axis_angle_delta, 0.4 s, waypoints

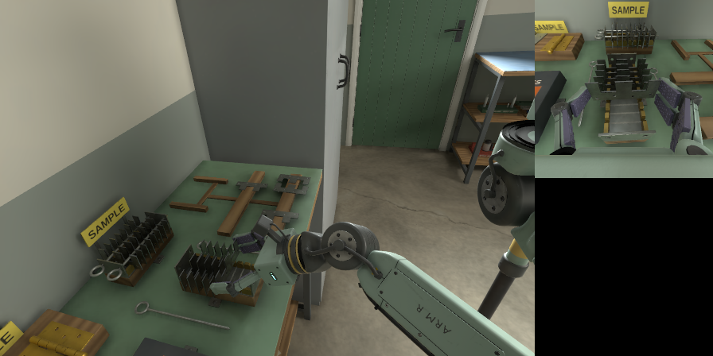R 728 160 922, 89 -6 -45, -6 -100 0, 99. Base. Camera 517 494 1356, 28 -80 -54, -96 -28 -9

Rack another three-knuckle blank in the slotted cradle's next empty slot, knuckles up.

position: 0.1 0.0 -2.1; rotation: 0.33 0.83 -0.45 0.7; gripper: 8.7
base: 0.0 0.0 0.0
